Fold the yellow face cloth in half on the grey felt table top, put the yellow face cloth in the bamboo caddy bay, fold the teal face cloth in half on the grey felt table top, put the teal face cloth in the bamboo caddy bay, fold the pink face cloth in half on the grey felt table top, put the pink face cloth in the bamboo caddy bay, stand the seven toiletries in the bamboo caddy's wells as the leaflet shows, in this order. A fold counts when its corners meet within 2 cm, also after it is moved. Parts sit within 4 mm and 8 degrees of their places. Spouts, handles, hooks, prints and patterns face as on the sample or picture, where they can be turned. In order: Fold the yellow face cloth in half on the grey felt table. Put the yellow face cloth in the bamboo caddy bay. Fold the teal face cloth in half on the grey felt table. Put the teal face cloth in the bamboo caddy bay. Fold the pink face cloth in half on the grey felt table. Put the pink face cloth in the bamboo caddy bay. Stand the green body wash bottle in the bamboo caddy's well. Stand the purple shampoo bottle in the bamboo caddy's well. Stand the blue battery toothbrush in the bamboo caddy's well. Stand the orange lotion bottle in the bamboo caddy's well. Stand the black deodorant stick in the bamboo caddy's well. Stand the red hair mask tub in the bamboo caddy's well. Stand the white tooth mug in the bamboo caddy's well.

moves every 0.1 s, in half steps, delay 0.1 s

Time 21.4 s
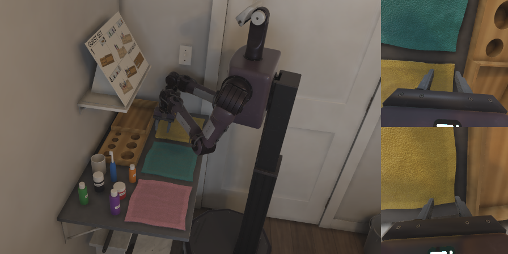C535 R492782689495600500401495513053e575737648 L486778636489599502401489513052e536735557

hold
hold
hold
hold
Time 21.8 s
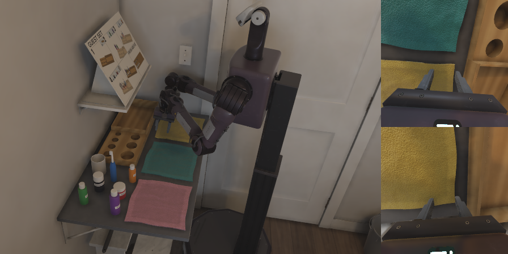C535 R492782689495600500401495513053e575737648 L486777636489599502401489513052e537735557

L500498500
hold
L502498499
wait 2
R502498495 L502498495 B501499499
R500498487 L503498487500498500500 B502498497
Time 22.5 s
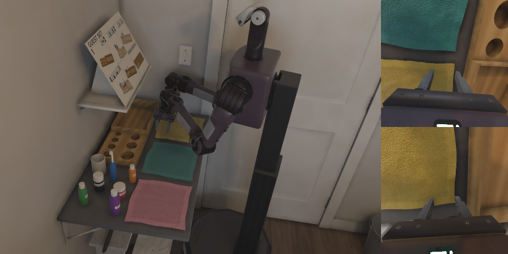C535 R492782689495600500401495513053e575737648 L486777636489599502401489513052e536735557

R498498479500498500500 L504500478 B505497494
R497498472500496500500 L504500469500496500500 B507495491
R495498464500496500500 L503500462500494500500 B509493488
R496500459500494500500 L505500459500494500500 B510492487
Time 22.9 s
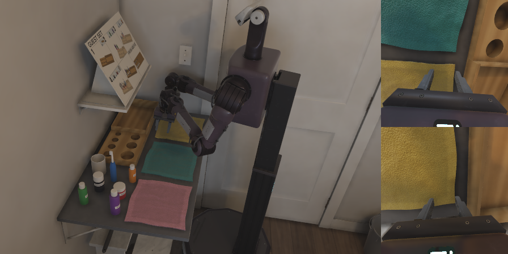C535 R492782688495600501401495513053e576738650 L486777635489599502401489513052e536737556

R497500458500494500500 L508500457500494500500 B511492486
R496498456500494500500 L507498455500494500500 B511492486
R496496458500496500500 L507498457 B511492487
R498498462500496500500 L505500462500496500500 B510493488
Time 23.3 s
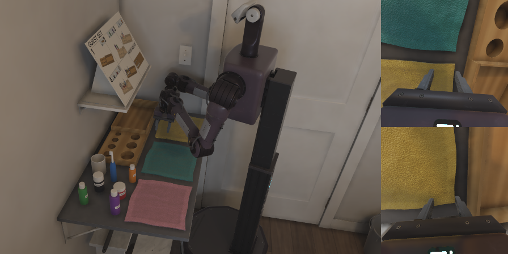C535 R491782689495600501401495513053e577738654 L486777636489599502401489513052e534739556

R498500471500496500500 L505500469500496500500 B508494490
R499498479 L502498477 B505496493
R500496486500498500500 L503498486500498500500 B503498496
hold
